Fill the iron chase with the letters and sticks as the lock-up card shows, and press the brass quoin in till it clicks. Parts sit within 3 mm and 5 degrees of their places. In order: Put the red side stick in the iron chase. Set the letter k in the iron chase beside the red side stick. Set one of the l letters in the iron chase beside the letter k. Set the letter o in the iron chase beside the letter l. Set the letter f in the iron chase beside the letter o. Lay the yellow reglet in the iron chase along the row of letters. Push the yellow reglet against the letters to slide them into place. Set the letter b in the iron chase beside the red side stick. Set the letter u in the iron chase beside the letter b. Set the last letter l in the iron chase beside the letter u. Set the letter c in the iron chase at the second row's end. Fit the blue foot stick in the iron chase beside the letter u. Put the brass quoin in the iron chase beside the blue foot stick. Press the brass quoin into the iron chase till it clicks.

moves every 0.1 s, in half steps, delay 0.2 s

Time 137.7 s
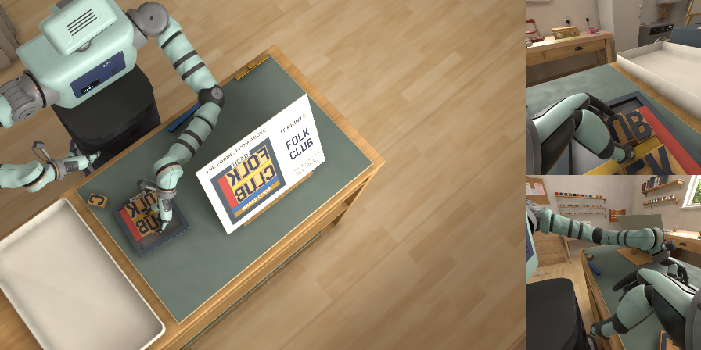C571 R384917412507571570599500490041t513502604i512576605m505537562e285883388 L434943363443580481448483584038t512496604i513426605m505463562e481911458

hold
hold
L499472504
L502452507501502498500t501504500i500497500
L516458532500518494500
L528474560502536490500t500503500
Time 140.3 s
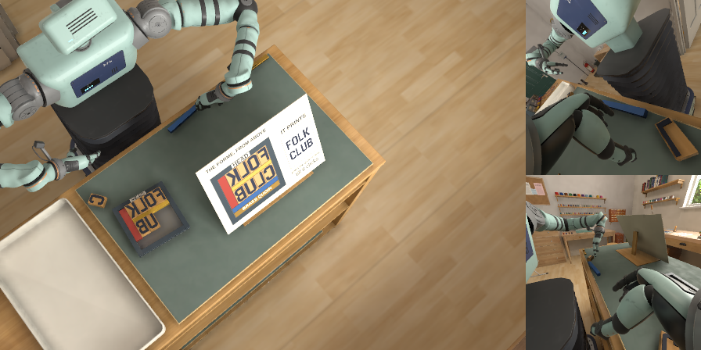C571 R385917412507571570599500490041t513502604i512576605m505537562e285883388 L479935464500600506598498521043t512498604i513423605m505463562e506898535

L512504530497516501500
hold
hold
hold
hold
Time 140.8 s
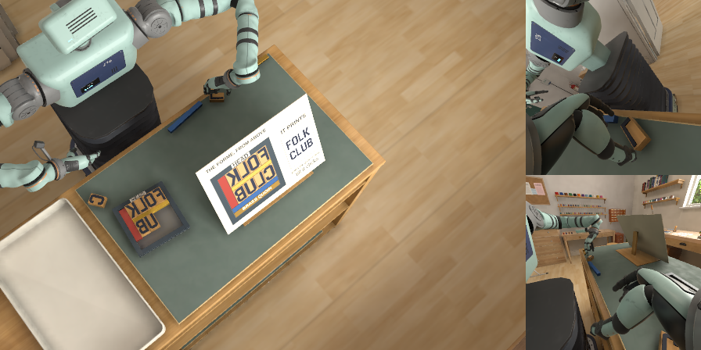C571 R385917412507571570599500490041t513502604i512576605m505537562e285883388 L484938476500600499600500499043t512498604i513423605m505463562e503895544

hold
hold
L497500501
hold
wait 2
L498508506501496498500
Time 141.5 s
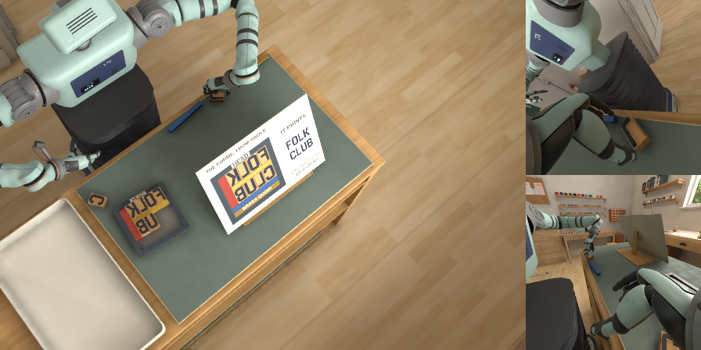C571 R385917412507571570599500490041t513502604i512576605m505537562e285883388 L484938476500600500600500499043t512498604i513423605m505463562e503895544

L496518509501492498500
L497522507500494500500
L498526506500496500500
L499524504
L497518503t500497500i500503500
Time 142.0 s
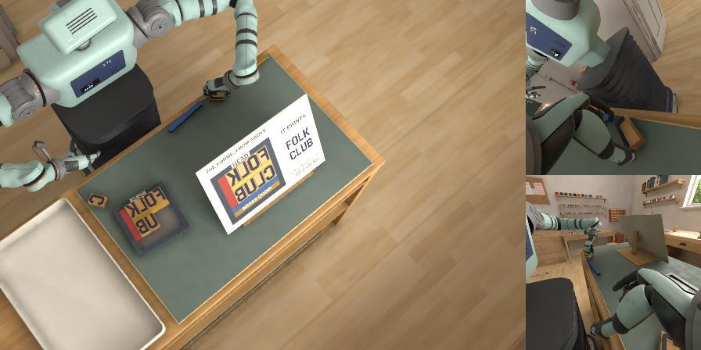C571 R385917412507571570599500490041t513502604i512576605m505537562e285883388 L484943477500600500600500503043t512498604i513423605m505463562e502897546

L497510501t500495500i500505500
L499504502t500495500i500505500
Lt500496500i500505500
Lt500496500i500505500
Lt500496500
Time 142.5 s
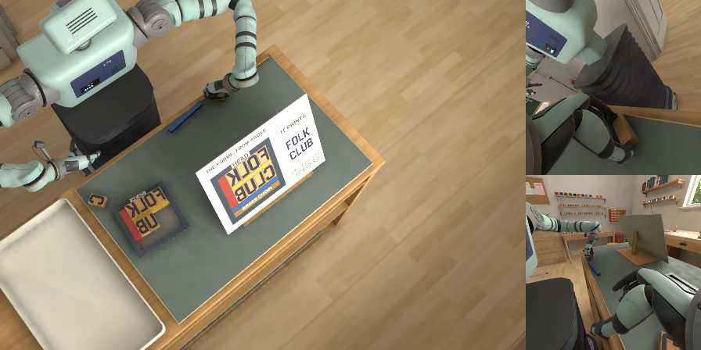C571 R385917412507571570599500490041t513502604i512576605m505537562e285883388 L484947477500600500600500503036t512494604i513428605m505463562e501900546

Lt500496500
L497494501t501490500i501512499
L497474501t502470494i503530492m500500498
L499452497500498500500t505455484i506544481m500500497
L492446482500488500500t504460487i505538486
L483450461500478500500t503465490i505533489m500500497
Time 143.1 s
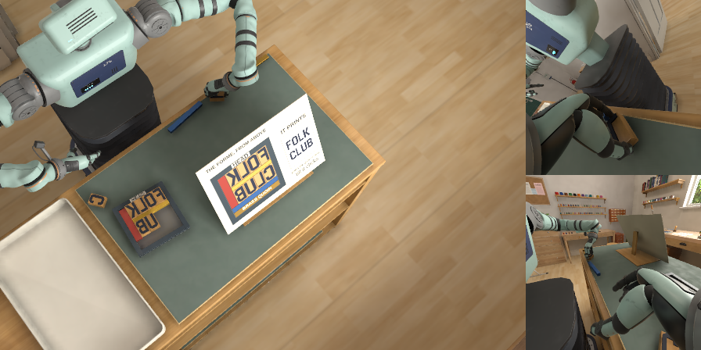C571 R385917412507571570599500490041t513502604i512576605m505537562e285883388 L484943477501600500600499504030t512491605i512433605m505463561e501898547

L473464432500464500500t502473494i503526493m500500497
L465476407499450502500t501482497i500519497
L462480398497444501500t502487498i496514498m500500497
L462482398496444499500t503490499i499511499e514534430
L460484397496444499500t502492499i500509499m500500498e512532423
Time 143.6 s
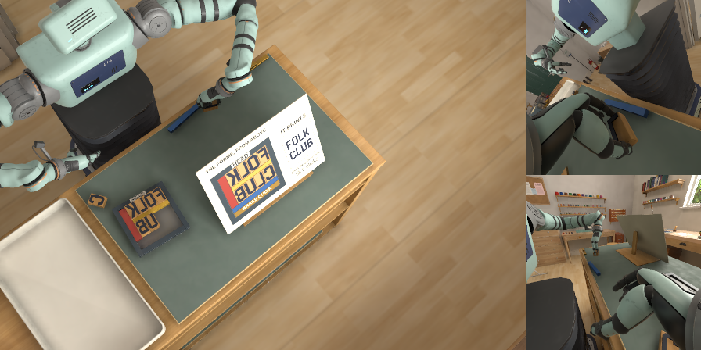C571 R385917412507571570599500490041t513502604i512576605m505537562e285883388 L477933459501600502593499535030t511490605i514433605m505463557e505897538

L460486397497444501500t501494500i500507500m500499498
L460488397496444500500t500495500i500506500m500499500
L460490397496444499500m500500501
L459494394496442499500t500491499i501509499
L461498395496442500500t500488499i501511498m500501500e482514395
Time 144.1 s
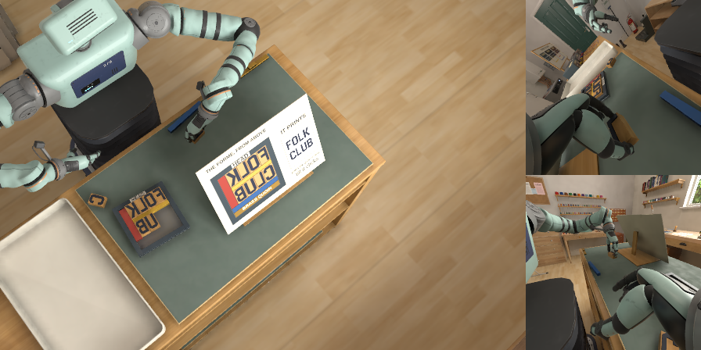C571 R385917412507571570599500490041t513502604i512576605m505537562e285883388 L467930431501600502563498578032t513492604i512432606m505462554e508903515

L460502397496442500500t500487499i501512498m500500499e472516393
L460504397496444499500t500488499m500499498e463508390
L460508397496444499500t500489499i501511499
L460510397496444499500i501510499
L462512398496444499500t500490499i502509499m500500499
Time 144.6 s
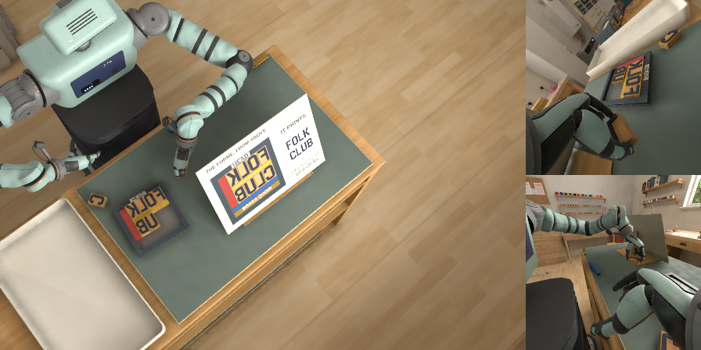C571 R385917412507571570599500490041t513502604i512576605m505537562e285883388 L456931401500600502513498599031t513491604i512433605m505462554e503904485

L461516400497444497500
L463516407497446497500
L467514417496452499500t500489499i501510499
L474512432496462499500t500488499i500512499
L482508452496472499500i501512499
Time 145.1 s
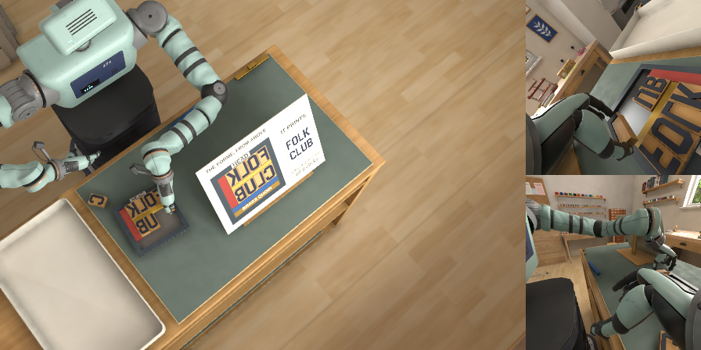C571 R384917412507571570599500490041t513502604i512576605m505537562e285883388 L446936373500600502462498593031t513491604i513433605m505462553e484902457

L491502477496486499500
L497500497
Lt501490500i501510499
Li500510499
hold
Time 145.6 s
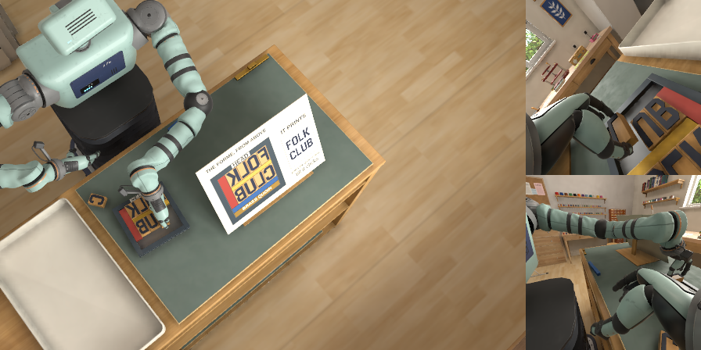C571 R384917412507571570599500490041t513502604i512576605m505537562e285883388 L442938364500600500447500585031t512491604i513433605m505462553e471901447

Lt501488499i500511499
Lt501485498i501514498
L501496503t501481497i502518497
L501498503500498500500t501484498i502516498
L500508504t501487498i502514498
L500518504500496500500t501490499i501511499
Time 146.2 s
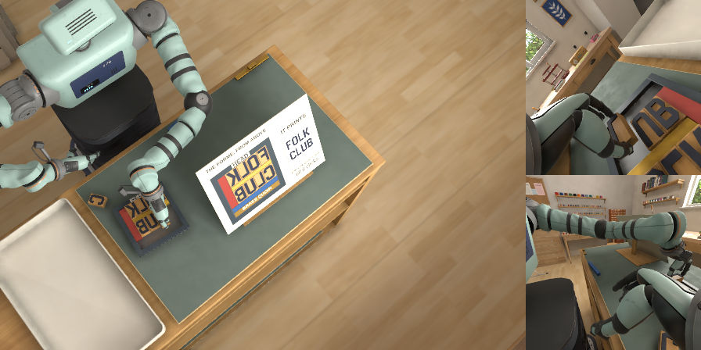C571 R384917412507571570599500490041t513502604i512576605m505537562e285883388 L443938364500600500447500585031t512491605i512433605m505462553e471901447

L501520503t500492499i500509499
L499520502i500508499
L496512500t500492500m500500501
L492504499
L496502500t501491499i501509499
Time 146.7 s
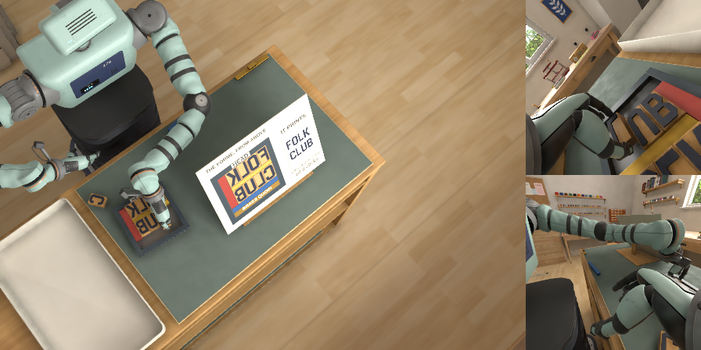C571 R384917412507571570599500490041t513502604i512576605m505537562e285883388 L443943364500600501445500584031t512491604i512433605m505462553e470903448

Lt501492500i501507500
L500498504t501497500i500502500
Lt501501500i500499500
Lt501502500i500499500
Lt501502500i500498500
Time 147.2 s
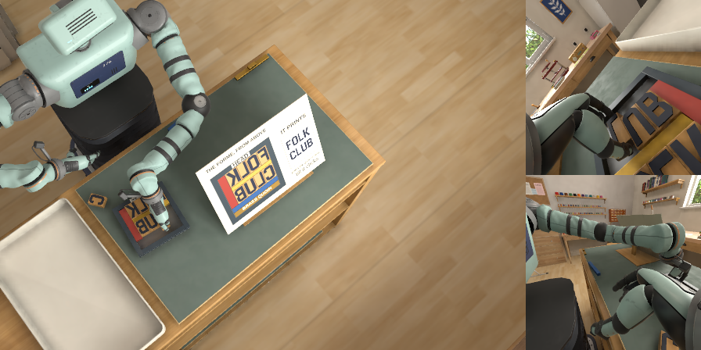C571 R384917412507571570599500490041t513502604i512576605m505537562e285883388 L442944364500600500445500584033t512492604i512431605m505462554e469904447

Lt500503500i500498500
Lt500504500i500497500
Lt500502500i500496500m500501502
L501496503502500501500i500497500m500501504
L503490499515500510500m500500505
L503484499527500519500m500500505
L495486507520500514500t500499500m500500504
L491492518m500501503
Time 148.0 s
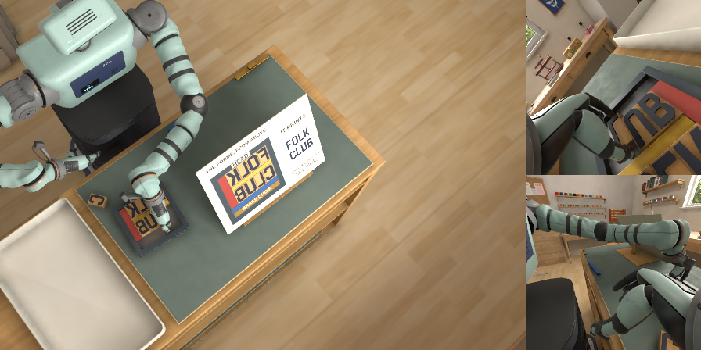C571 R384917412507571570599500490041t513502604i512576605m505537562e285883388 L442943363495600509446490583039t512496604i512426605m505463558e468903446

L490494522
L490496520m500500501
L494496515m500500501
hold
L499498502
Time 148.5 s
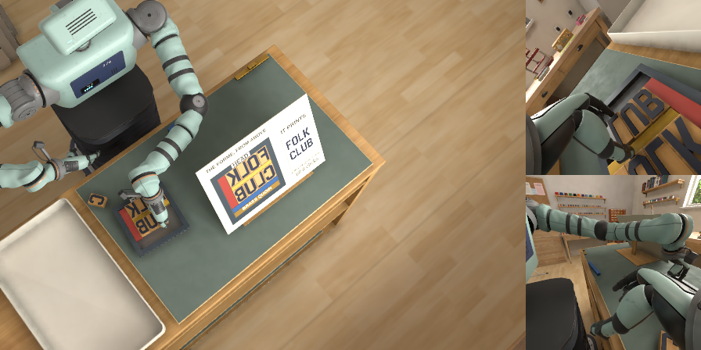C571 R384917412507571570599500490041t513502604i512576605m505537562e285883388 L440942367491599514446483583038t512495604i512426605m505464562e468902446

hold
R500498500498502499500t500499500i500501500 L500492504
R501504481496504499500 L500472504
R503510458496506500500 L502452507497498501500t500503500i500497500
R503520437491510501500 L517444523494492504500
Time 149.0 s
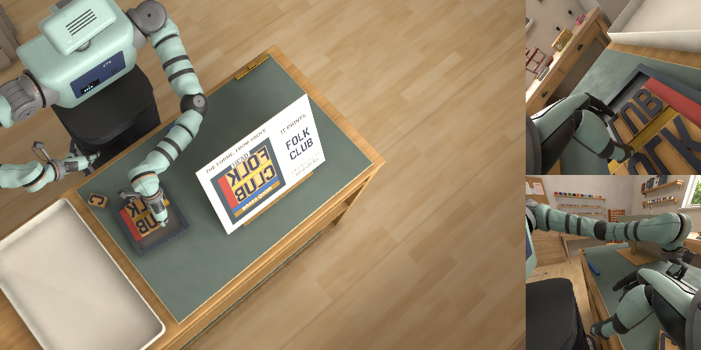C571 R385917411508571570599500489042t513502604i512577605m505537562e285883388 L440941368491598515446483582037t512495604i512426605m505464562e468902446

R505530420489512502500 L536444546488482508500
R505540419489512502500 L550442566481474512500
R506546423489512502500 L560440579476470512500
R503548430489512502500 L564448584475470514500
R502548439489510502500 L563456586473468513500
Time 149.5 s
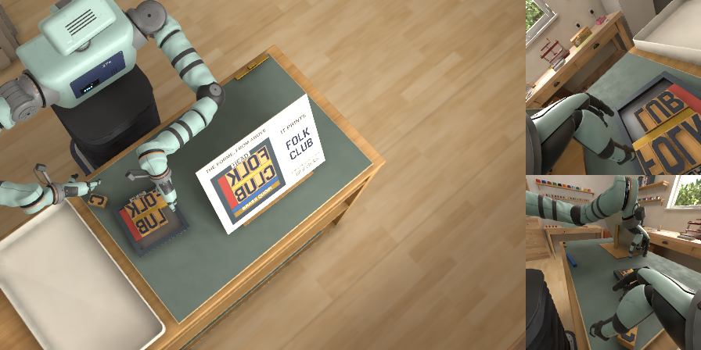C571 R386926390514576563598500479043t513501604i512577605m505537562e287887387 L448927378483599500435489575041t512497604i512423605m505464562e480898453

R501540451490508503500 L560468585475468510500
R502530467493506502500 L557478580476472508500
R502514484 L546486565481478506500
R501502498 L533492549486484503500
L518494526493490502500
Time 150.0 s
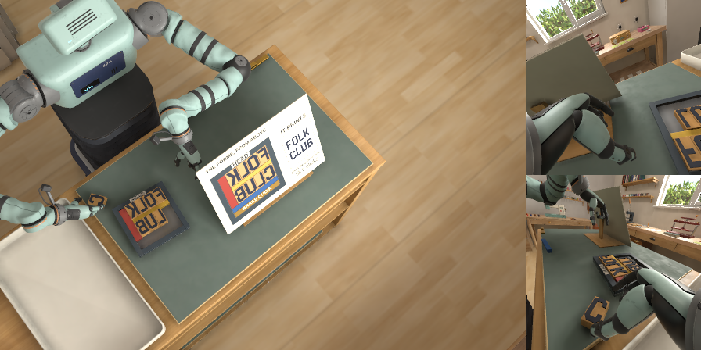C571 R387938376517580557596499472043t513501604i512577605m505537562e289896385 L464917398478593469417499556041t512497604i512423605m505464562e501898477

L506496511
hold
L499498502
R499496502
hold
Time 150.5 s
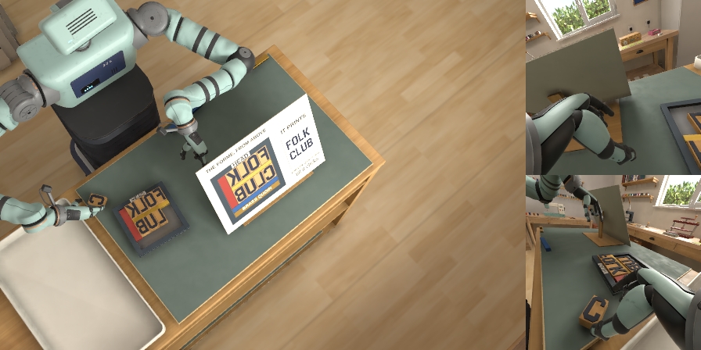C571 R387938376517581556596499472043t513501604i512577605m505537562e290897385 L467917403479591464414500551041t512497604i512423605m505464562e504899485

hold
R504506517499498502500
R511518528499496502500
R510524525
R506526519500498500500
R504524512
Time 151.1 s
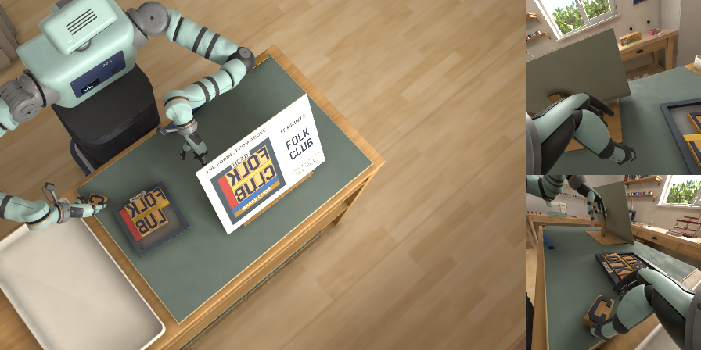C571 R388941379515581556597500474043t513501604i512577605m505537562e290898384 L467917403479591464414500551041t512497604i512423605m505464562e504899484

R502518507t500502500i500498500
R499510504t500508500i500492500
R499504502t500505500i500495500
Rt501522498i502479498m500500498
Rt500502500i500498500m500500501
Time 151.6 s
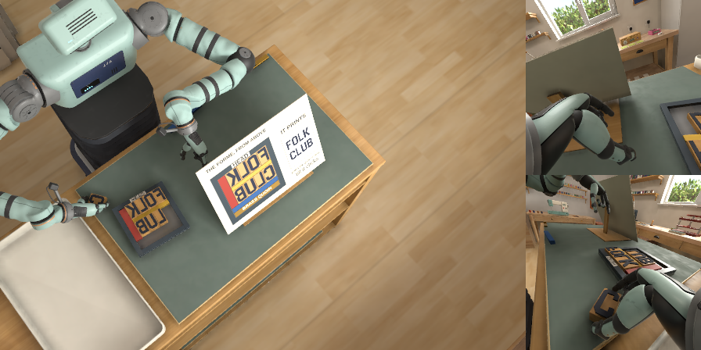C571 R389947381515581557597500475037t513505604i512573605m505537562e291902385 L467917403479591464414500551041t512497604i512423605m505464562e504899484

Rt500501500i500497500
Rt501520497i502478496m500500499
R499492502t503539489i504461487m500500497
R499472504t504543485i505458483
R503452503t504539488i504463486m500500497
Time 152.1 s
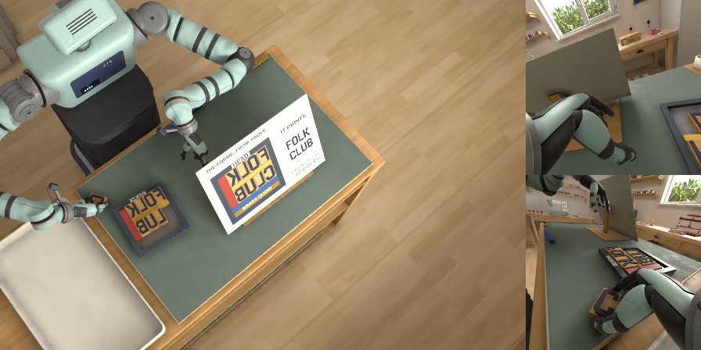C571 R389947381515581557597500475030t513509604i513567605m505537562e291903385 L467917403479591464414500551041t512497604i512423605m505464562e504899484

R522444498500508500500t505531492i500470490m500500497
R546444492500516500500t505523496i500477495
R576454486500528500500t503516498i502485498m500500497
R599466482500538500500t502512499i499488498
R610478480500542500500t501509499i500491499m500500498
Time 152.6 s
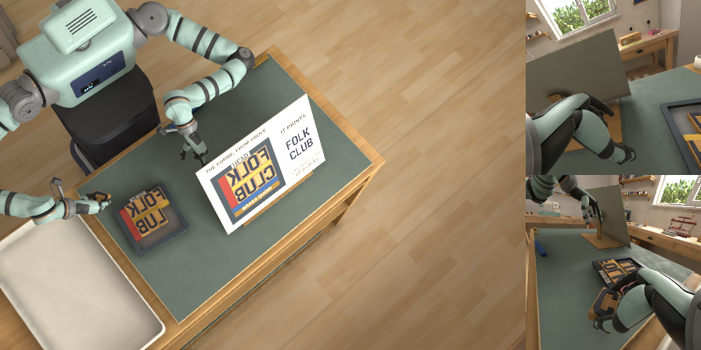C571 R396935379519581555594501466030t513510605i514567606m505537557e293896381 L467917403479591464414500551041t512497604i512423605m505464562e504899484

R612486481498542499500t500507499i500493499m500500498
R614496481497542497500t500506500i500495500m500501499e601552466
R612508481497544497500t500505500i500495500e610562476
R605518482498542499500t500508500i501493500m500500501e608560487
R596522485498538499500t500512499i501488499
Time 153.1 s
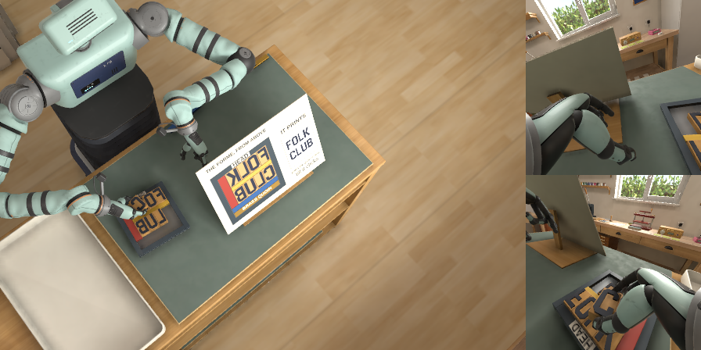C571 R427932373538581544575501433032t514509605i512568605m505537554e316903370 L467917403479591464414500551041t512497604i512423605m505464562e504899484

R575520488496530499500t500519497i502481496
R552516492498522499500t501525495i503476494m500500499
R527508497498512499500t501520497i503480496m500501498
Rt501516498i502485498
R499498502t500512499i501489499
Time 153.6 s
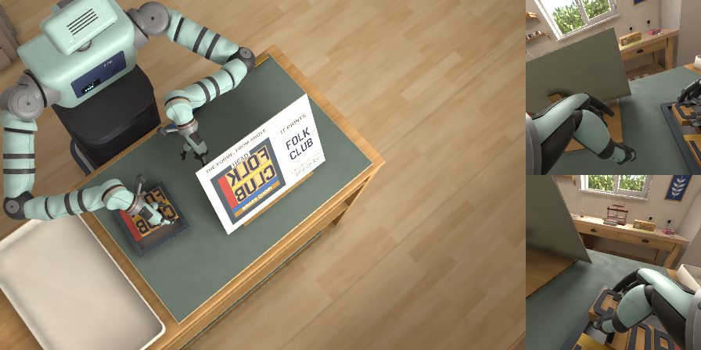C571 R448938368549581532554501416030t513509605i513567605m505537555e340915369 L467917403479591464414500551041t512497604i512423605m505464562e504898484

Rt500509499i500492499
Rt500507499i500493499
Ri500493499m500499501
Rt500511499i501490499
Rt500513499i501488499
Rt500514499i501487499m500501499
hold
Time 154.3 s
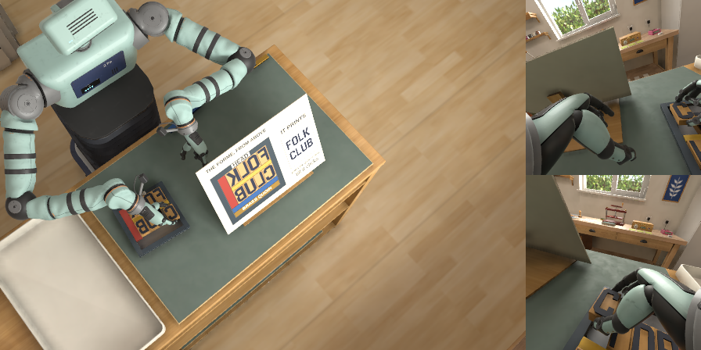C571 R449938368549581531553500415031t513509604i512568605m505537554e341916369 L467917403479591464414500551041t512497604i512423605m505464562e504898484

Rt501512499i501488498
R498496499t501510499i501489498
Rt501509500i501490499
Rt500508499i501491499
Rt500509499
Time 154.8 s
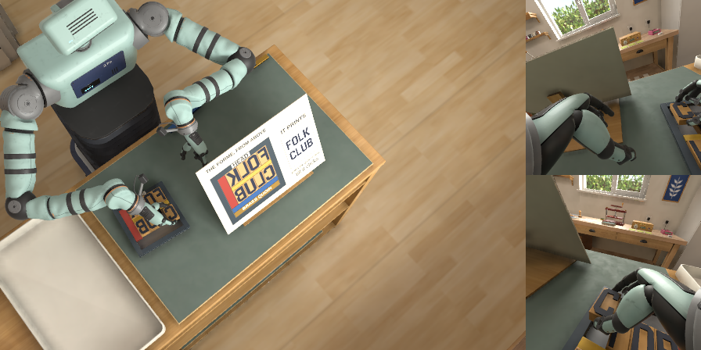C571 R449938368549581531553500415031t513509604i512568605m505538553e341916369 L467917403479591464414500551041t512497604i512423605m505464562e504898484

Rt500513499i501488499
R499504504t500515498i501486498
R499514504501500498500
R496514500t501513499i501487499
R493506497t501511499i501488499
R493502497t501509499i501490499
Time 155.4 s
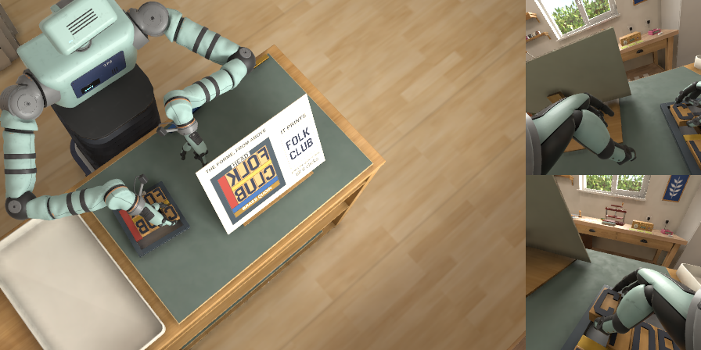C571 R449940368550581531553500415031t512509604i512568605m505538553e340917370 L467917403479591464414500551041t512497604i512423605m505464562e504898484

R496506500t500508500i501491499
R497510501i501492499
R497512501t499508500m500499501
R499510502t500512499i501490499
R499508502t500516498i501485498
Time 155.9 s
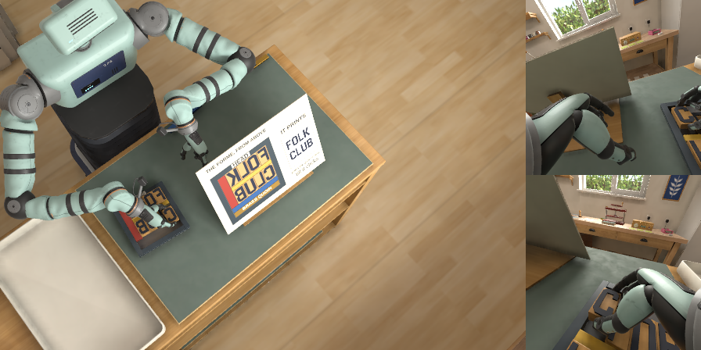C571 R448942367550581531553500415032t513508605i513567605m505538553e339918370 L467917403479591464414500551041t512497604i512423605m505464562e504898484

R499504502t500508499i500493499
Rt500499500i499500500m500501499
R499498502t500498500i500501500
Rt500498500i500502500
Rt500498500i501502500
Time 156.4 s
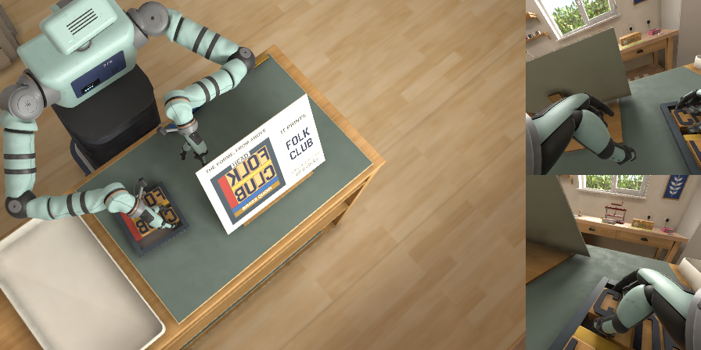C571 R448945367550581531553500415033t513507605i512569605m505538553e339919371 L467917403479591464414500551041t512497604i512423605m505464562e504898484

Rt500497500i500503500
hold
Rt500499500i500503500m500499504
Rm500498506
Rm500499506
R500492500509500505500m500500505
R501486498524500516500m500500504
R499484502526500516500
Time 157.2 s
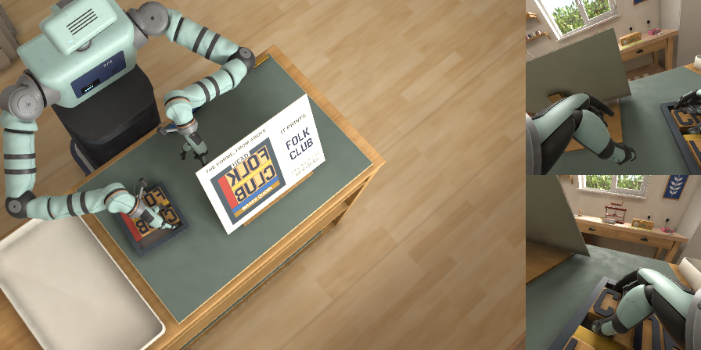C571 R448945367550581531553500415038t513505605i513573605m505536558e339920371 L467917403479591464414500551041t512497604i512423605m505464562e504898484

R493488512
R488494519
R486496520
R489498517
hold
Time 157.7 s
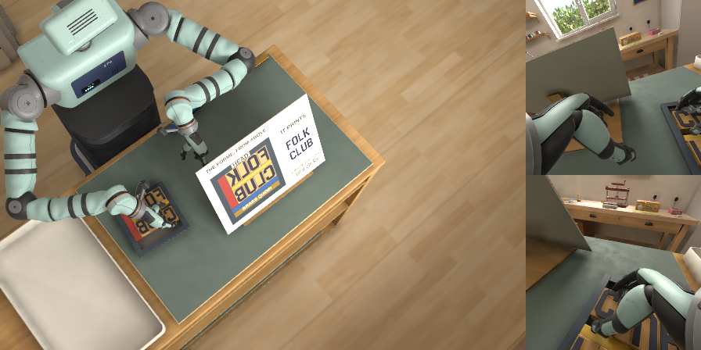C571 R447943369543580543552517416038t513505605i513573605m505536562e341914369 L467917403479591464414500551041t512497604i512423605m505464562e504898484

hold
Rt499499500
R499496502
R499484502 L507494509
R499460502 L522488521
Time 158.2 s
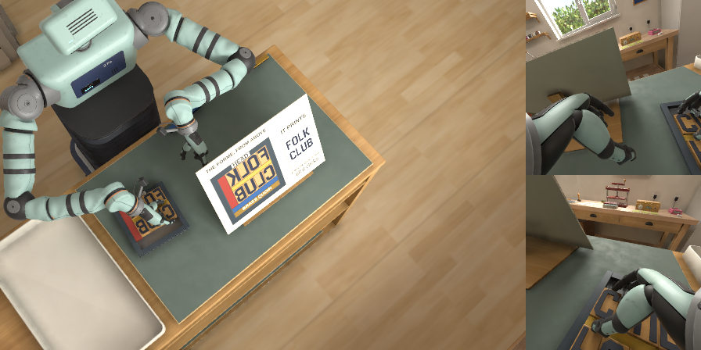C571 R446943371543580543552517416037t513505605i513573605m505536562e340915369 L467917403479591464414500551041t512497604i512423605m505464562e504899484

R500452522500498500500t500505500i500494500 L540486535
R503464553498496499500t500511500i500488500 L557486547
R506474579496494499500t500511500i500488500 L563492554e518508582
R508478597495492496500t500510500i500495500 L562502551499500502500
R510478604495492496500t500502500i500496500 L550508543
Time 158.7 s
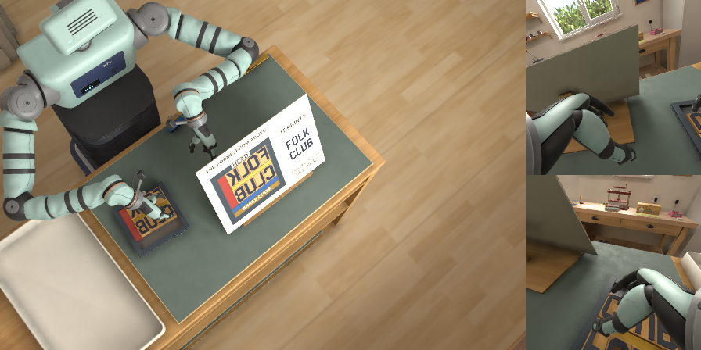C571 R446935376542580543554516417031t513509605i513568605m505536562e342911367 L476915410479591464414500551041t512497604i512423605m505464562e508897495

R509482606495492496500t500502500 L537510531
R509486606495490496500t500503499i500494499 L523508519
R507492605497490497500t501518495i502481495m500500498 L510502508
R507498605497492497500t500504499i500496499m500500501
R508506608495492496500t500498501i500505501m500500501 L497496501
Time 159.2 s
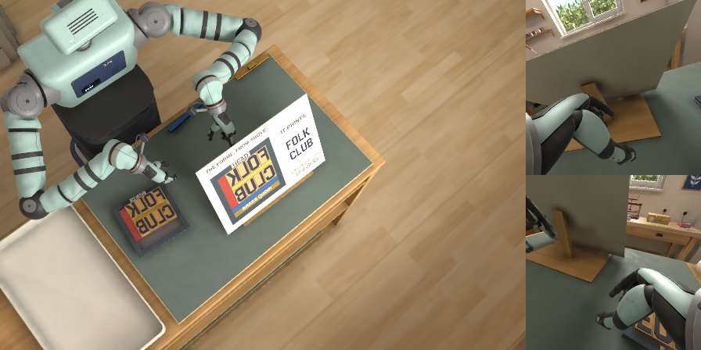C571 R449931405542580542560510421019t513517605i513560605m505536562e353914369 L489917420478590464414500551041t512497604i512423605m505464562e509899512

R508510608495492496500
R507514605495492496500i499507501
R506518601495492496500
R505520594497492497500
R504518581497492497500e543520544
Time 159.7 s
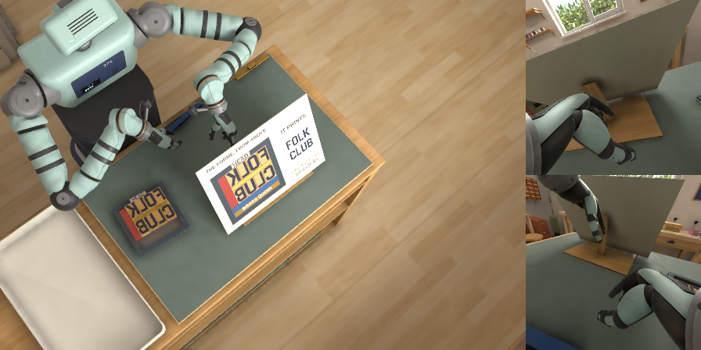C571 R451933434542581541566504425016t513519605i513560605m505536563e373920378 L489917420478591464414500551041t512497604i512423605m505464562e509899513

R502514561e532514534
R499508536499498497500
R497502514
R497498503
hold
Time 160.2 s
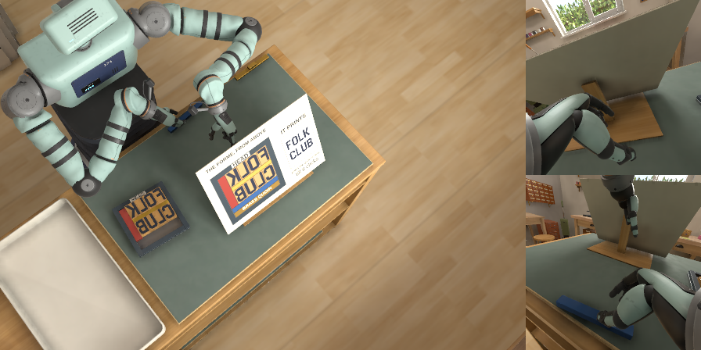C571 R453938453542581541570500428017t513519605i513560605m505536563e384926390 L489917420478590464414499551041t512497604i512423605m505464562e509899513

hold
hold
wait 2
R496498499 L494496498
hold
hold
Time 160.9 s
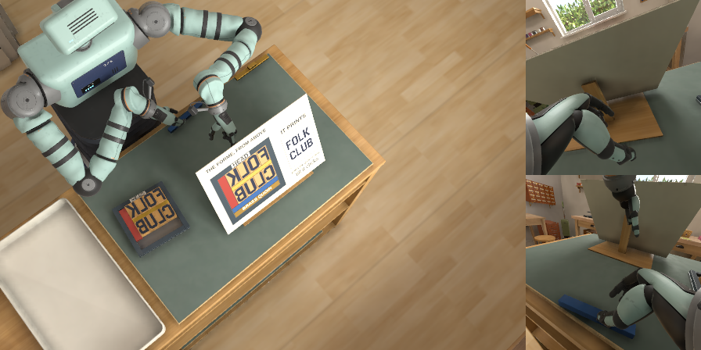C571 R453939453542581541570500428017t513519605i513560605m505536563e384927390 L489917420478590464414500551041t512497604i512423605m505464562e509899513

hold
R506506511500496500500
R514518520
R510524519500498500500
R506526513500498500500
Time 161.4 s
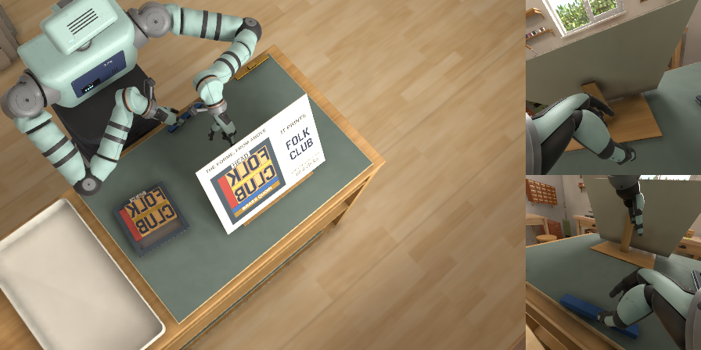C571 R454940455542581542571500430017t513519605i513560605m505536563e384927391 L489917420478590464414500551041t512497604i512423605m505464562e509899512

R502522507
R499516502t500504500i500498501
R497510501t500506500i500493501
R497506501t500506500i500490500
Rt500505500i500493500
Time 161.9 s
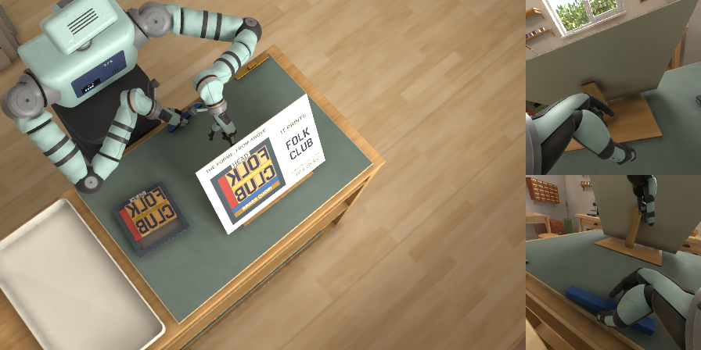C571 R456947457541581542572500430016t513520605i513560606m505536563e384929393 L489917420478591464414500551041t512497604i512423605m505464562e509899512

Rt500505500i500495500
Rt500505498i501494498m500500499
Rt501510497i502488496m500500497
R498492499t501510496
R498472499t501512496i502489496m500500497e509484493
